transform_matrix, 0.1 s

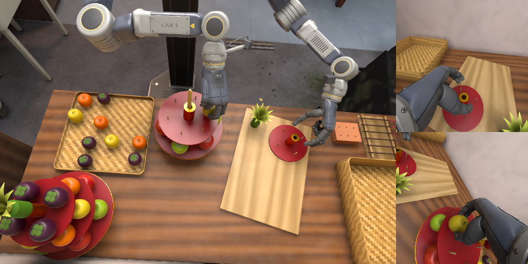R 489 149 202, 8 -19 -98, 94 35 1, 38, tips 14 19 124, 23 72 125, 6 71 125, -10 43 55, -22 42 50. L 515 484 117, 27 -56 -79, -90 -43 -1, 65, tips 15 -7 125, 24 -86 125, 7 -86 126, -10 -40 66, -22 -39 60. Base. Camera 820 94 809, -37 3 -93, -6 100 6
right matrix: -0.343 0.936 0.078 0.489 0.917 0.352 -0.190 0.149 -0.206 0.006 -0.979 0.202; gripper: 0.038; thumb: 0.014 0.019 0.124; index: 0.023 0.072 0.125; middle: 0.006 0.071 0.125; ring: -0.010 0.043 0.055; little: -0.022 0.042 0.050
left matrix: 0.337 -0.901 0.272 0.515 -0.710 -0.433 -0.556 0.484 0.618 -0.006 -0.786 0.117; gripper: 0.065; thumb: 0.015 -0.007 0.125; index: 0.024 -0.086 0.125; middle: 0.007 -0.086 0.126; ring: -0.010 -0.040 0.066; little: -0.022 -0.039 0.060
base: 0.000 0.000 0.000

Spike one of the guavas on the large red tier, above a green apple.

right matrix: -0.344 0.936 0.072 0.490 0.916 0.351 -0.194 0.149 -0.206 -0.001 -0.978 0.184; gripper: 0.023; thumb: 0.016 0.043 0.118; index: 0.022 0.061 0.123; middle: 0.006 0.061 0.122; ring: -0.011 0.042 0.056
left matrix: 0.338 -0.902 0.271 0.516 -0.710 -0.433 -0.556 0.484 0.618 -0.004 -0.786 0.116; index: 0.024 -0.087 0.125; middle: 0.007 -0.087 0.126; little: -0.021 -0.039 0.060
